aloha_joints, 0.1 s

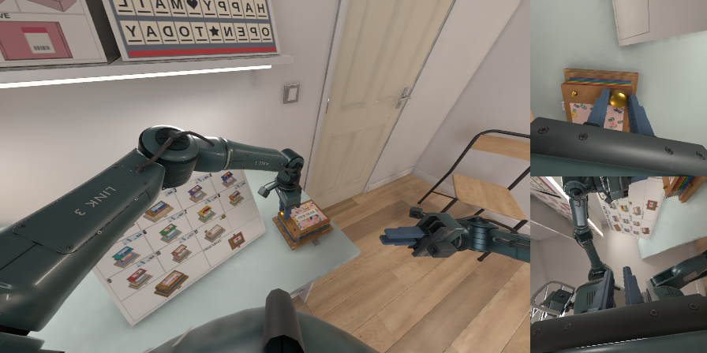R joints 79 75 -115 92 3 81 -36, 359 -261 196, -11 99 2, 1 2 -100, 16. L joints 92 -5 -120 57 -70 67 167, 521 -34 69, -2 0 -100, 94 35 -2, 29. Torso joints 437. Base. Head 4 39. Camera 115 6 556, 78 5 -63, 7 -100 0
[1.605, -0.082, -2.097, 0.989, -1.214, 1.172, 2.908, 0.26, 1.385, 1.316, -2.004, 1.598, 0.061, 1.410, -0.634, 0.14, 0.437, 0.000, 0.000, 0.000, 0.068, 0.681]

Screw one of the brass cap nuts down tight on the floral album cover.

[1.605, -0.084, -2.097, 0.990, -1.215, 1.173, 2.907, 0.16, 1.385, 1.317, -2.004, 1.598, 0.061, 1.410, -0.634, 0.14, 0.437, 0.000, 0.000, 0.000, 0.068, 0.678]
